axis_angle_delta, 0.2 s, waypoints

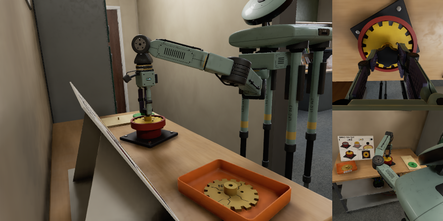R 811 -81 124, 0 0 -100, -20 -98 0, 39. Camera 1252 691 317, -55 -80 -22, -82 58 -5

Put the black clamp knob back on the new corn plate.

position: 0.0 0.0 -0.1; rotation: 0.08 0.09 0.99 0.2; gripper: 5.3
